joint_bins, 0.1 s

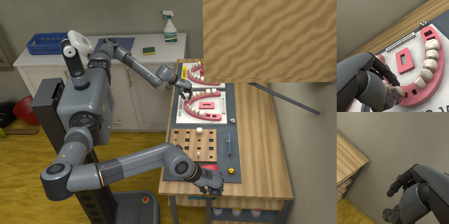R joints 85 114 -85 120 88 -50 30, 540 -429 330, 0 -1 -100, 100 -1 0, 13, tips 17 26 123, 25 66 125, 6 44 75, -13 40 67. L joints -10 83 -24 125 24 -45 69, 486 361 87, 5 -1 -100, -99 -14 -4, 1, tips 16 -34 123, 25 -59 125, 6 -45 64, -14 -42 57. Torso joints 768. Camera 473 -1008 1270, -6 73 -69, 100 -1 -9

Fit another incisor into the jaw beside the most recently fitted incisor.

128 128 128 128 128 128 128 35 128 128 128 128 128 128 128 128 128 128 128 128 127 126 128 127 125 128 130 0 128 128 128 128 128 128 128 128 128 128 128 128 128
